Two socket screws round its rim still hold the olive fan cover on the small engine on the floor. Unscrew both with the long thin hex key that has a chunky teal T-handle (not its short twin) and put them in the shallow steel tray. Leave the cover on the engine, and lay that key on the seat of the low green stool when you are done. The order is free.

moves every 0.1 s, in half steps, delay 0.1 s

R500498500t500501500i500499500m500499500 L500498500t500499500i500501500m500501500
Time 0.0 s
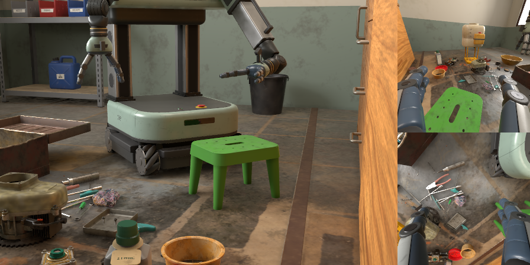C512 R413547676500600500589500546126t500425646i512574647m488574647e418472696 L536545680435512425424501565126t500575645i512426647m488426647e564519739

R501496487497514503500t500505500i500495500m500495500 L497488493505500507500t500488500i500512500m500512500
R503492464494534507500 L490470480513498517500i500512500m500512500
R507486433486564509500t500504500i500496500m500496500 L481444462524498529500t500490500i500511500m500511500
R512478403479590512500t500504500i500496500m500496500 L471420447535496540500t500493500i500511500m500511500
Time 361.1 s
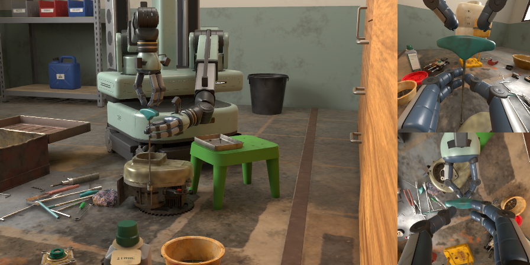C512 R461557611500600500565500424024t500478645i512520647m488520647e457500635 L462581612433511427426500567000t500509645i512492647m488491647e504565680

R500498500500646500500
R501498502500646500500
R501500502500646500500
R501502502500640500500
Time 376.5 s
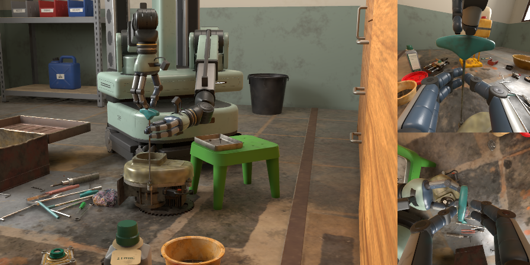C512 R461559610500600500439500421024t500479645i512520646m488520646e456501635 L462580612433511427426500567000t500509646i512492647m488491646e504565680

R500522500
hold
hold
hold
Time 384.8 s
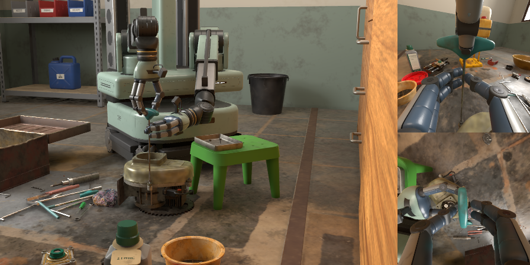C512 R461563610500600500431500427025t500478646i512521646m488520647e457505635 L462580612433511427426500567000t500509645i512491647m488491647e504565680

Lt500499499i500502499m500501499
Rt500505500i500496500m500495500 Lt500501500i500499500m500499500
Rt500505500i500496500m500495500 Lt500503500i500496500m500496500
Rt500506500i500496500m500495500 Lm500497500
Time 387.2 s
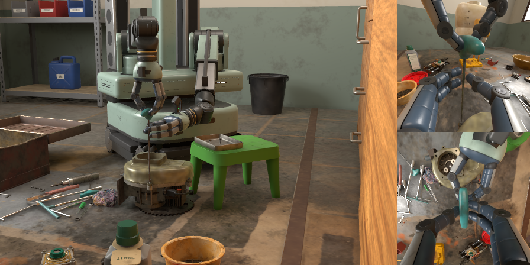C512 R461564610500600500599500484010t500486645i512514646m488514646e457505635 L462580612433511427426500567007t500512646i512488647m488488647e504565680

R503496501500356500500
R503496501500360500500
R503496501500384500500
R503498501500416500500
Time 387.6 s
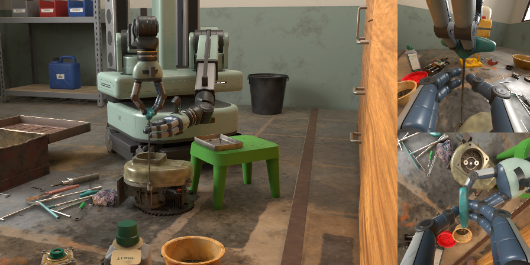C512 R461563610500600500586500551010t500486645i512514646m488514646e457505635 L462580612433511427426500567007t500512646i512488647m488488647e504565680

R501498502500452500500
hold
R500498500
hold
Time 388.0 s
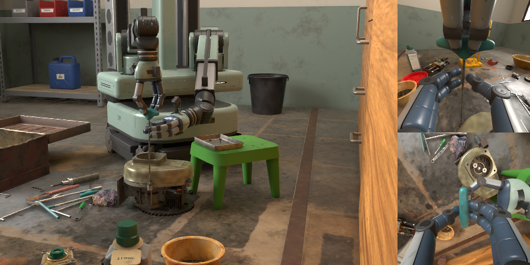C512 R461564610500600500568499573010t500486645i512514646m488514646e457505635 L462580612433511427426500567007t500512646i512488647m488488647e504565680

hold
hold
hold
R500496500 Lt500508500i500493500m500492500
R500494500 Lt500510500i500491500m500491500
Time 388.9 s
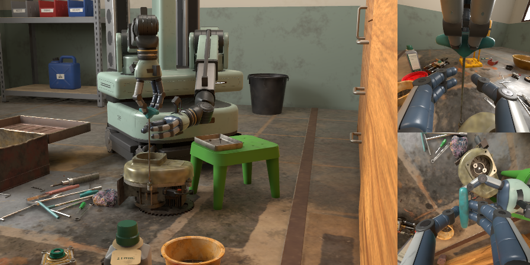C512 R461562610500600500568499573010t500486645i512514646m488514646e457504635 L462580612433511427426500567026t500522646i512479647m488480647e504565680

R500490500
hold
hold
hold
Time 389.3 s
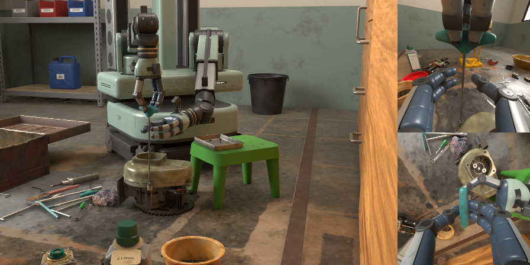C512 R461561610500600500568500573010t500486645i512514646m488514646e457503635 L462580612433511427426500567026t500522646i512479647m488480647e504565680

R501496497500510500500 L499498496
R502496495500524500500 L499498492500502500500
R505494490500552500500 L501498487500504500500
R508490486500580500500 L505498485500506500500
R515488484500608500500 L513498484500508500500
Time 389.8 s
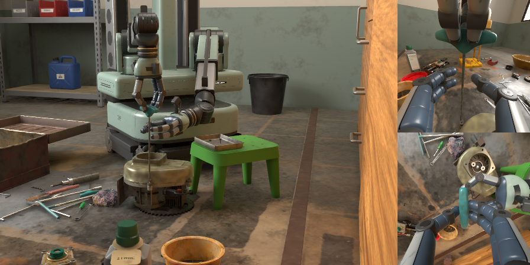C512 R462561609500600500580499561010t500486645i512514646m488514646e457502633 L462580610432511427427500568026t500522646i512479647m488480647e505565678

R521488483500626500500 L522498485500510500500
R530490489500636500500 L531498492500512500500
R536494495500640500500 L540498498500512500500
R541496501500640500500 L545498504500514500500
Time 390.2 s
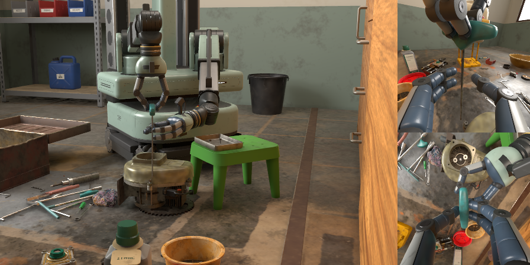C512 R464560607501600500600499505010t500486645i512514646m488514646e460501631 L465580609429511431430500572026t500522646i512479647m488479647e509565674

R545498506500640500500 L548498507500516500500
R546498508500642500500 L550498509500516500500
R549498509500642500500 L553498510500516500500
R551498510500642500500 L553498510500518500500
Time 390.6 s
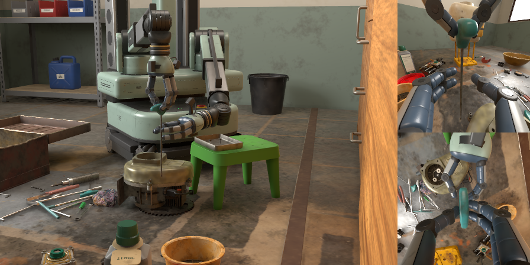C512 R471559607500600500574500432010t500486645i512514646m488514646e466501632 L472580610423511437436500577026t500522646i512479647m488479647e518565672

R552500512498642501500 L555498509500518500500
R552500512498642501500 L554498507500518500500
R550498513497642499500 L554498507500518500500
R550498513499642498500 L554498507500516500500
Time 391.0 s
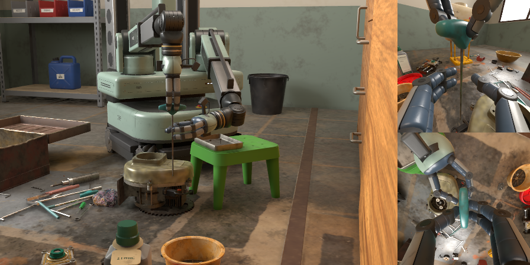C512 R481560609499600499492499400010t500486645i512514646m488514646e475502634 L482580611417511446445500584026t500522646i512479647m488479647e531565668

R548498514500642500500 L550498509500516500500
R544502520500642500500 L546498514500516500500
R537506524500642500500 L538498520500516500500
R524508529500644500500 L526498524500514500500
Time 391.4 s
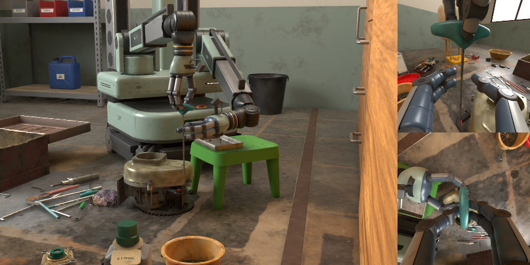C512 R488560611499600500430499429010t500486645i512514646m488514646e480502635 L489580613413511452452500588026t500522646i512479647m488479647e538566665

R516510530500642500500 L514498527500512500500
R507510529500632500500 L507496525500510500500
R503508525500616500500 L504498522500510500500
R500504517501590502500 L502498516
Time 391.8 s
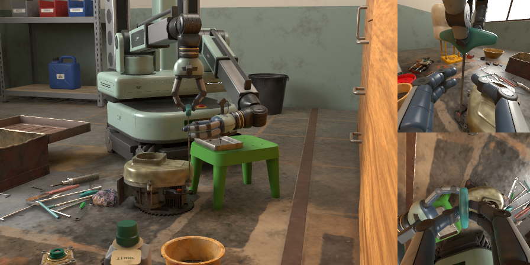C512 R491562616499600500400499500010t500486645i512514646m488514646e483503639 L492580617410511459459500591026t500522646i512479647m488479647e542566665

R500502511501562502500 L500498511
R500500506501536502500
R501498502500516500500
hold
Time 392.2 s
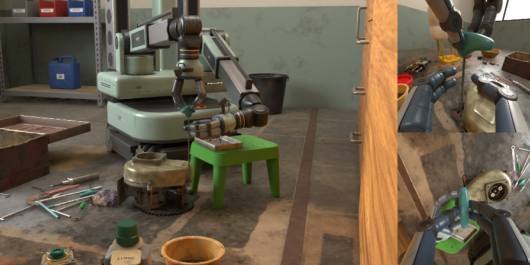C512 R491563619498600501409498542010t500486645i512514646m488514646e483504641 L493580619408511461461500592026t500522646i512479647m488479647e543566666

R500498500
hold
hold
R501502504500494500500
R502504506503490501500
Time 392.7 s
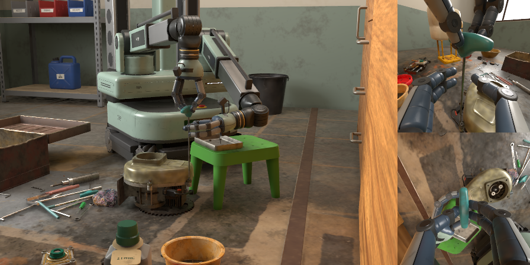C512 R491563619499600501410498543010t500486645i512514646m488514646e483504641 L492580619408511462461500592026t500522646i512479647m488479647e543566666

R502504506
hold
hold
hold
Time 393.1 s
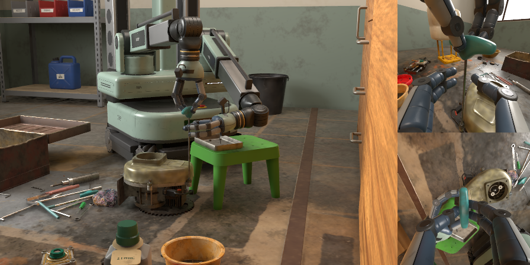C512 R491564619498600502408497539010t500486645i512514646m488514646e483505641 L492580619408511462461500592026t500522646i512479647m488479647e543566666

R500502500
R500504500t500520491i500484493
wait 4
R502500499
hold
hold
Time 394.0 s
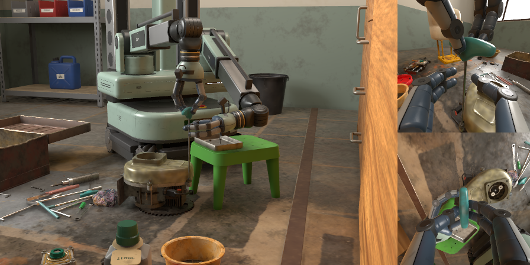C512 R491564619498600502408497539010t500486645i512514646m488514646e483505641 L492580619408511462461500592026t500522646i512479647m488479647e543566666

R503500501
hold
hold
R500498500
hold
hold
R500496500
R498496501
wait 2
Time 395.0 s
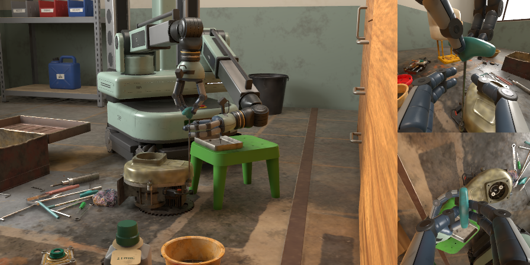C512 R492564619498600502408497539010t500486645i512514646m488513646e484505641 L492580619408511462461500592026t500522646i512479647m488479647e543566666

R500496500
hold
hold
hold
hold
R502498499
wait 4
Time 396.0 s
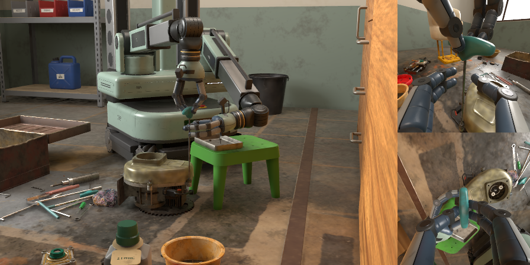C512 R492564619498600502408497539010t500486645i512514646m488513646e484505641 L492580619408511462461500592026t500522646i512479647m488479647e543566666

R501500502
R501502502
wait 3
R500500500
R500502500
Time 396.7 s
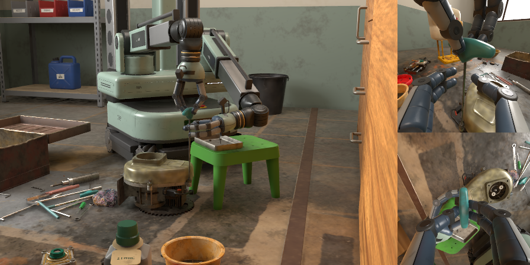C512 R492565619498600502408497539010t500486645i512514646m488513646e484506641 L492580619408511462461500592026t500522646i512479647m488479647e543566666

hold
hold
hold
R500498500500484500500 L503498503t500495500i500506500m500506500
R500498500500462500500
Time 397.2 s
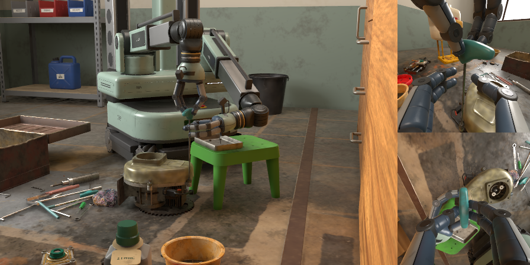C512 R492565619498600502408497539010t500486645i512514646m488513646e484506641 L492580619408511462461500592026t500522646i512479647m488480647e543566666

R501498502500424500500 L503498503t500495500i500506500m500506500
R499498503500390500500 Lt500495500i500505500m500505500
R499498503500366500500 Lt500497499i500503499m500503499
R499498503500354500500 Lt500494498i500506498m500505498
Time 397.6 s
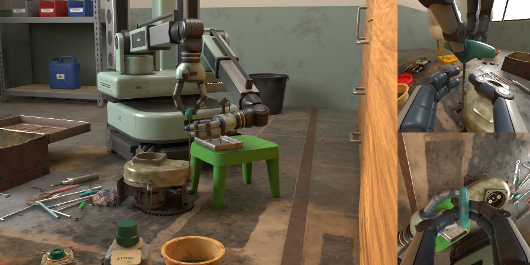C512 R492565619497600501400497496010t500486645i512514646m488513646e484506642 L493580620408511462461500592012t500515646i512486647m488487647e543566666

R499498503500350500500 Lt500498499i500503499m500502499
R498498501500350500500 Lt500496499i500504499m500504499
R498498501500350500500
R498498501500350500500
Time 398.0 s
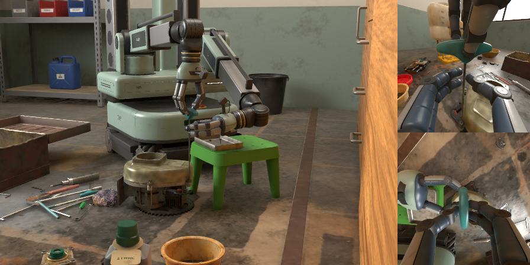C512 R492565620497600499436497423010t500486645i512514646m488513646e484506644 L493580620408511462461500592004t500511644i512491646m488490645e543566666

R498498501500350500500 Lt500502502i500497501m500497501
R498498501500350500500 Lt500503502
R498498501500350500500
R497498499500348500500 Lt500501500
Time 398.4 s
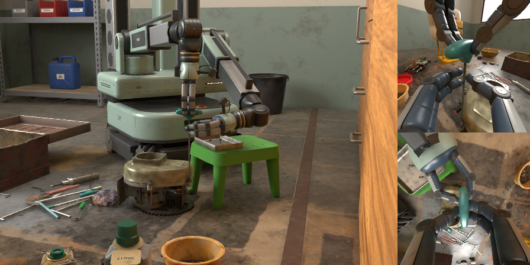C512 R491565620499600498505498400010t500486645i512514646m488513646e483506644 L493580620408511462461500592006t500513646i512489646m488490646e543566666

R497498499500348500500
R499498498500350500500
R499498498500350500500 Lt500499500
R499498498500350500500
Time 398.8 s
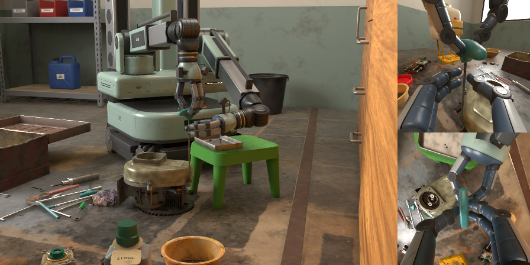C512 R491565619501600498579498438010t500486645i512514646m488513646e481506644 L493580620408511462461500592008t500514646i512488647m488488646e543566666

R499498498500350500500
R499498498500354500500
R499498498500380500500
R502498499500414500500
